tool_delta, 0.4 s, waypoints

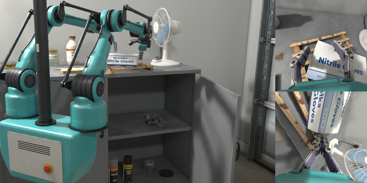R 24 273 2105, -9 72 69, 7 -68 73, 0. L -187 259 2189, 4 72 69, 87 -37 33, 82. Camera 777, 0 23 97, 100 -2 0

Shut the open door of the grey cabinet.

R495501497500500500501 L504496498500500500500
